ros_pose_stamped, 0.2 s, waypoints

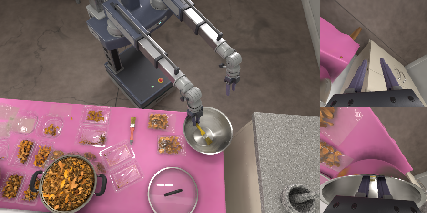R 781 -203 62, 32 -2 -95, 5 100 0, 15. L 773 96 63, 33 -2 -94, -1 100 -3, 40. Camera 937 -631 1202, -29 27 -92, 65 76 2
right_pose: {position: {x: 0.7812, y: -0.2029, z: 0.0617}, orientation: {x: 0.022, y: 0.986, z: -0.006, w: 0.165}}
right_gripper: {position: 0.0152}
left_pose: {position: {x: 0.7726, y: 0.0957, z: 0.0626}, orientation: {x: -0.007, y: 0.985, z: -0.013, w: 0.169}}
left_gripper: {position: 0.0400}

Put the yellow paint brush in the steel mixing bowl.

right_pose: {position: {x: 0.7811, y: -0.2027, z: 0.0616}, orientation: {x: 0.022, y: 0.986, z: -0.006, w: 0.166}}
right_gripper: {position: 0.0482}
